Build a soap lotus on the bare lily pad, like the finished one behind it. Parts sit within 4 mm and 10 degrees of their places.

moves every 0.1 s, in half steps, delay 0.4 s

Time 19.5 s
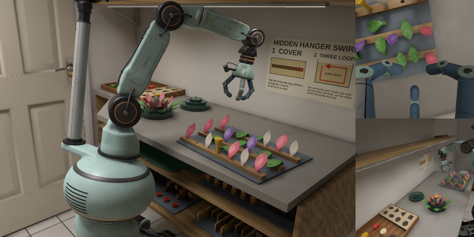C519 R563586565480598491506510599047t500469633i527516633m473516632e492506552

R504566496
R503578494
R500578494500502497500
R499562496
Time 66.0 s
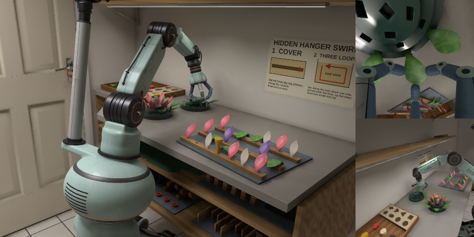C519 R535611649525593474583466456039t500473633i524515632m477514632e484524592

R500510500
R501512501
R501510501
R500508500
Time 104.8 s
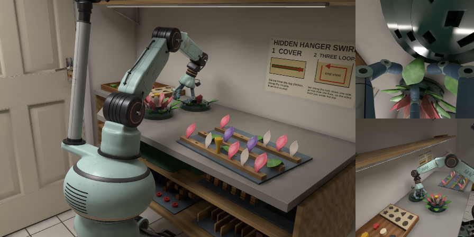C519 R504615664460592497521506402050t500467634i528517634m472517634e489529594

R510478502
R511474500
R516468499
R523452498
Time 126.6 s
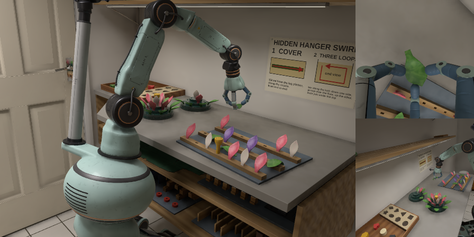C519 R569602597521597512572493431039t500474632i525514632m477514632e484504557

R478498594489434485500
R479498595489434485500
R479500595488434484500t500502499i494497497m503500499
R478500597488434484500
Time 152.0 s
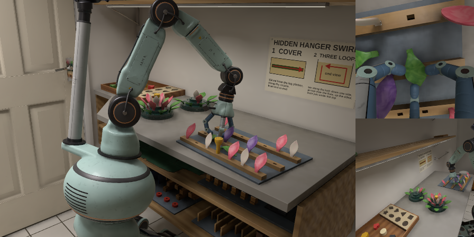C519 R542621547482598487501513599039t500473633i524515633m477513633e487504550

R500476500
R500470500
R500470500
R500482500
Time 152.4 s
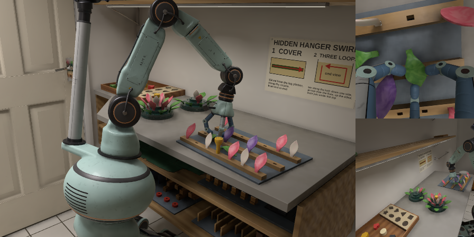C519 R542620547482598487501513599039t500474632i525515633m477513632e486503550

hold
hold
R500500500
R500498500
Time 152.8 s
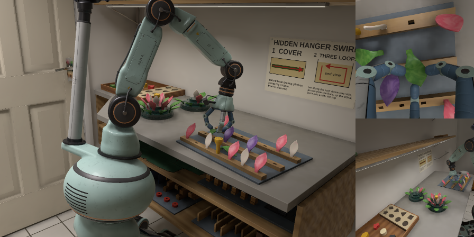C519 R542614547482598487501513599039t500474632i525515633m477513632e483502549

R500486500t500503499i495495496m504500499
R498472504
R495464518
R490460536501496501500
R482456563504486504500
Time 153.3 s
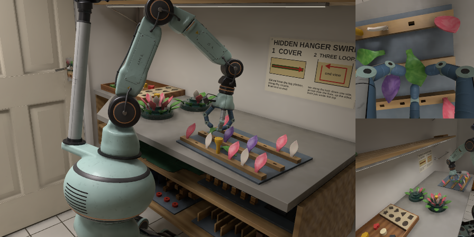C519 R542613547482597487501513599039t500474632i525515633m477513632e483502549

R477456587505476506500
R472458602510464507500
R470460612515454511500
R470466615516450512500
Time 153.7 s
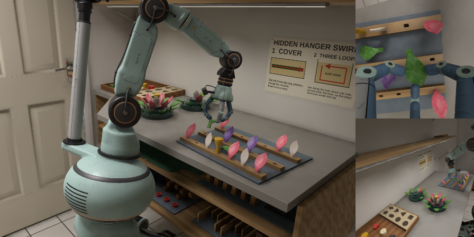C519 R541605553482597488498512599039t500474632i525515633m478514632e478500549

R468472616516448512500
R468476616519448512500
R468482619519448512500
R468486619519448512500
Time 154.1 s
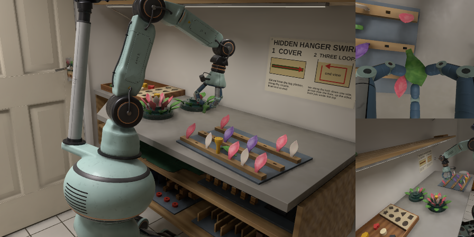C519 R535596576479597489469504595039t500474632i525515633m478514632e474500551

R468492619521448511500
R468496619521448508500
R467500620521448508500
R468504619522448509500
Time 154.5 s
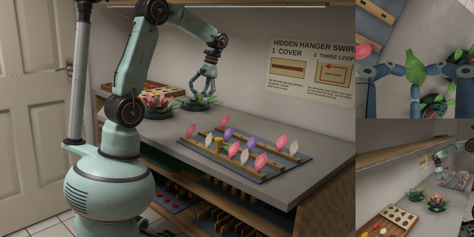C519 R527590605474596492431487572039t500474632i525515633m478514632e478503558

R470508620522448509500
R471514619524448508500
R468518619524448508500
R468524616524450505500
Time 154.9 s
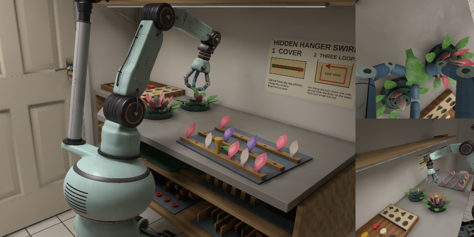C519 R521590628472596495413476542039t500474632i525515633m478514632e481507566

R470528618524452505500
R470534615521458505500
R471540608517468504500i493496496m502500499
R478540585511480503500
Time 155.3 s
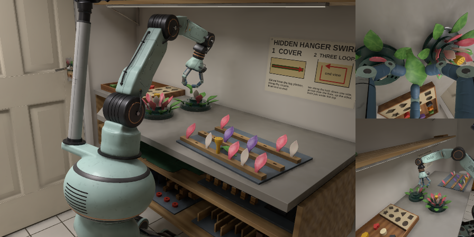C519 R513593656467594499406467496039t500474632i525515633m478514632e487520585

R485538563507490502500
R491538541506496500500
R495538521
R500530508
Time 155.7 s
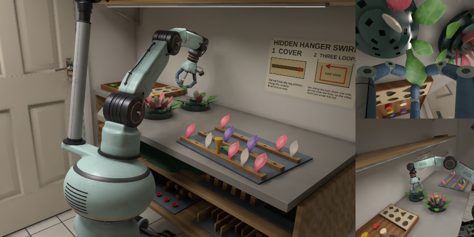C519 R507599677465594501410467471039t500474632i525515633m477514632e489533598

R500518503
R500508500
hold
hold
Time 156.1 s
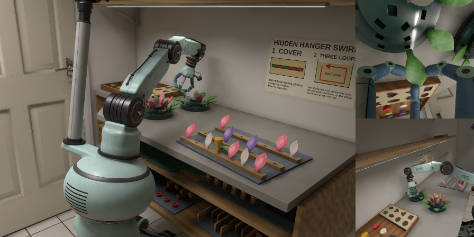C519 R505607684464593502412467467039t500474632i525515632m477514632e490543605

hold
R501506501503502500500
R501510501504502502500
R500510500504502502500
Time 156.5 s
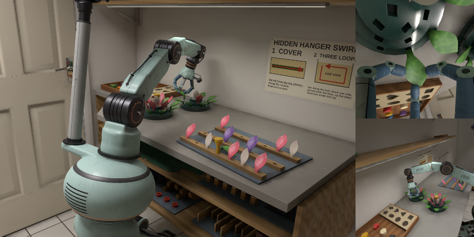C519 R505609685465593502412467467039t500474632i525515632m477514632e490544605

R499508501
R497506503
R494508503
R497508500
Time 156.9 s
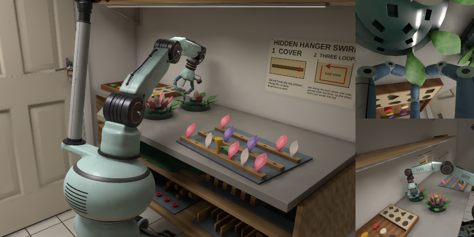C519 R505610685464593505411467467039t500474632i525515632m477514632e490543604

R500508500
R503508500
R501510499
R500510500
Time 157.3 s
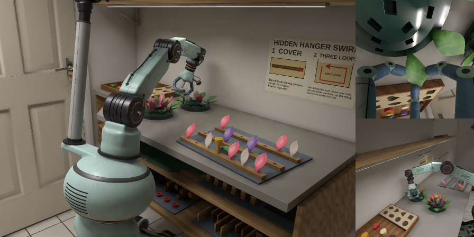C519 R505612685464593505411467467039t500474632i525515632m477514632e490542604

R500510500
R500510500
R500508500
R500506500
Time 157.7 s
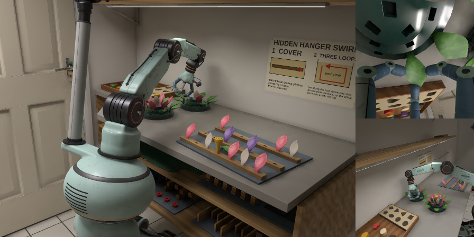C519 R505614685464593505411467467039t500474632i525515632m477514632e490543604

R500500500
hold
hold
hold
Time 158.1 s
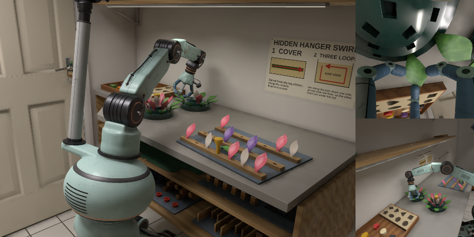C519 R505615685464593505411467467039t500474632i524516632m476514633e490543605

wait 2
Rt500501500i497497499m502500499
Rt500501500i499500500m501500500
Rt500498500i502501500m498501500
R500500500t500495500i504502502m496502500
hold
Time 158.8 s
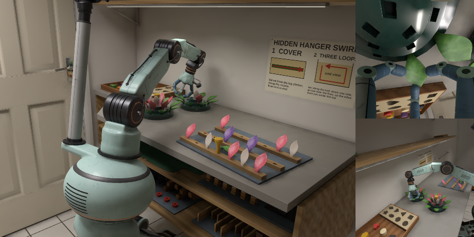C519 R505615685464593505411467467039t500474632i524516632m476514633e490543604

Rt500496501i501500500m497502501
Ri500499499
Rm499500501
Ri501499500
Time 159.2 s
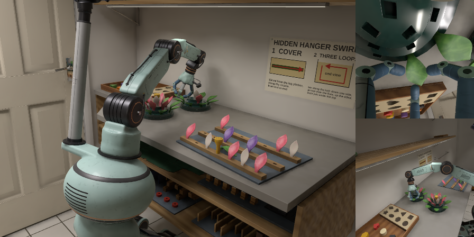C519 R505615685464593505411467467045t500471632i527517633m474516633e490543605

R499498499
Rt500499500
R500494500
R503490500
R507482499
R510476496
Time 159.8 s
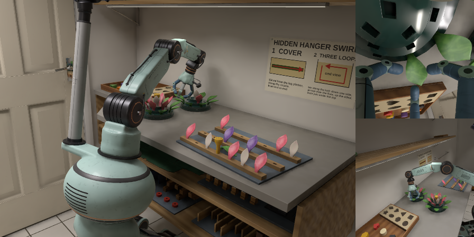C519 R505615685464593505411467467049t500468633i528516633m472516634e490543604

R511472498
R512468489
R517462474
R523452451497502500500t500511500i491495500m509495499
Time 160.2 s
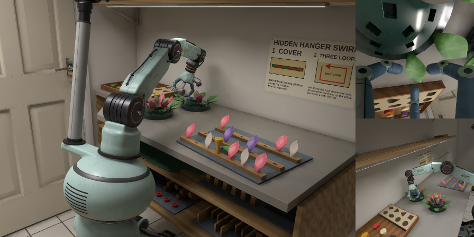C519 R505613685464593505411467467049t500467633i528516633m472516634e490542604

R528444428494506500500t500512500i490494500m510494499
R531442409492508500500t500509499i495497499
R531442398490510501500t500504499i495498499m505497499
R533444394487510501500t500502499i497498498m503499498
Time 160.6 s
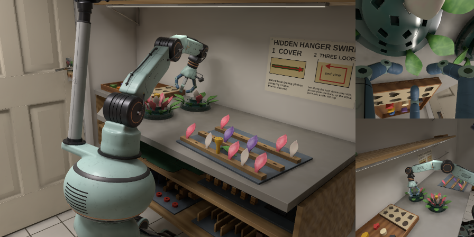C519 R508606682464593505411468467049t500467633i528516633m472516634e491539602

R534448390484512501500t500501500i498499500m501499500
R536454388484512501500t500500499i498499499m503498499
R537460387486512499500t500500501i500500501m500500501
R536464385486512499500t500501499i498499499m502499499
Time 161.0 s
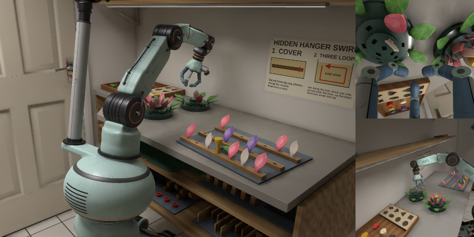C519 R515593663464593503409466474028t500479633i520511633m481511633e490525589

R536470385484512501500t500500501i500500501m499501501
R536476383484512501500
R539480380486512499500
R539484380485512498500
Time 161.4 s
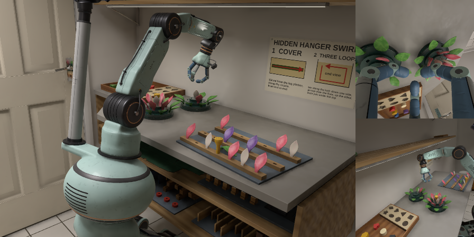C519 R522583639464593498408464487024t500480632i517510632m484509632e488514575

R537490381485512498500
R539496380485512498500
R537500381485510498500
R539506380485510498500
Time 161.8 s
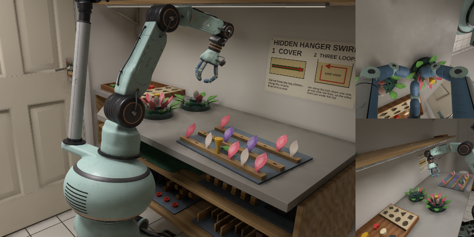C519 R530577613463593492407463499024t500480633i517510633m483510633e486507564

R539510380485512498500
R539516383486512497500
R539522383486512497500
R539526380485512498500
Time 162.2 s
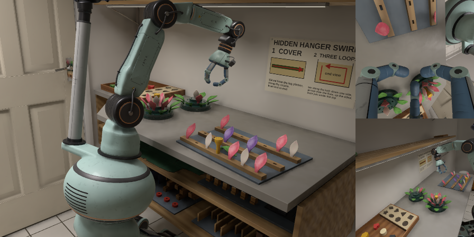C519 R539576583463592486407465513024t500480633i517510633m483510633e484504555

R539532383485510498500
R539538386485510495500
R539544386485512495500
R536550385486510497500
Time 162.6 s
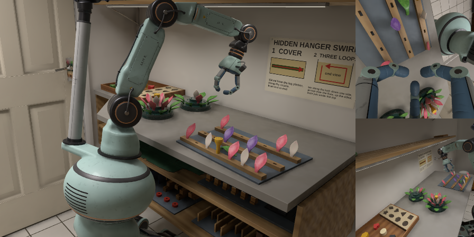C519 R546579560463591481408467523024t500480633i517510633m483510633e486504552

R534554390489508497500
R528554401490506495500
R522550417492504497500
R513544437
